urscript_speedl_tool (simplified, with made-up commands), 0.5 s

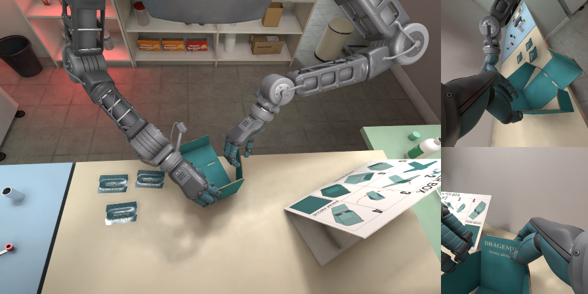R 28 609 221, 63 78 -4, 39 -36 -85, 0, tips 15 42 122, 19 55 125, 4 53 124, -13 51 122. L 99 605 333, 12 93 -36, 89 6 44, 30, tips 15 -24 125, 21 -69 125, 4 -70 125, -12 -70 122. Camera 745, 6 86 51, 100 -7 0

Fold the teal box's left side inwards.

right: speedl(in_tool([0.000, 0.000, 0.000, 0.00, 0.00, 0.00]), a=5)
right: rq_move(255)
right: set_thumb([0.000, 0.000, 0.000])
right: set_index([0.000, 0.000, 0.000])
right: set_middle([0.000, 0.000, 0.000])
right: set_ring([0.000, 0.000, 0.000])
left: speedl(in_tool([0.006, 0.008, 0.036, 0.02, 0.00, 0.04]), a=5)
left: rq_move(176)
left: set_thumb([0.000, 0.000, 0.000])
left: set_index([0.000, 0.000, 0.000])
left: set_middle([0.000, 0.000, 0.000])
left: set_ring([0.000, 0.000, 0.000])
